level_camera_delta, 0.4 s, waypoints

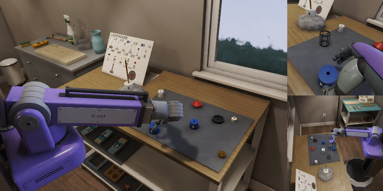R 2 707 843, -45 88 14, 29 0 96, 64, tips 15 7 122, 24 86 123, 6 87 123, -9 32 78, -18 32 70. Camera 1565, -5 54 84, 100 9 0

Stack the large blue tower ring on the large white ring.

R490526504500501500498t500501500i500499501m500498500r500500499l500500501
